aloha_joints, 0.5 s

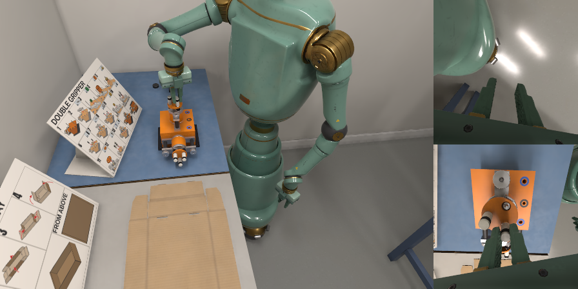R joints 69 33 -66 117 124 -136 53, 394 -124 1011, 0 0 -100, -97 26 0, 13. L joints -12 19 -35 50 18 -30 36, 73 282 483, 0 0 -100, 2 100 0, 30. Torso joints 377. Base. Camera 823 628 1638, -45 -53 -71, -78 62 3
[-0.215, 0.327, -0.608, 0.879, 0.316, -0.522, 0.629, 0.27, 1.196, 0.575, -1.159, 2.045, 2.171, -2.375, 0.928, 0.12, 0.377, 0.000, 0.000, 0.000]

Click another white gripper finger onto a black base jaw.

[-0.217, 0.328, -0.607, 0.885, 0.316, -0.527, 0.630, 0.27, 1.191, 0.576, -1.160, 2.041, 2.162, -2.369, 0.918, 0.00, 0.376, 0.000, 0.000, 0.000]
